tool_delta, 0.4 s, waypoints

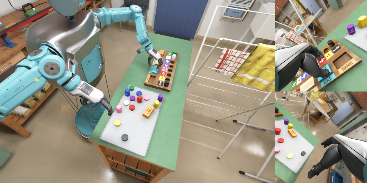R -143 490 307, 0 100 0, 95 0 -32, 96, tips 15 -12 123, 21 106 124, 4 106 125. L 152 680 800, 1 100 0, -95 1 31, 45, tips 15 -17 124, 24 -77 125, 6 -77 125. Base. Camera 797, 3 78 63, 100 -4 0

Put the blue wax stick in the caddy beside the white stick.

R500500500 L632563501500500512499t500499500i500501500m500500500
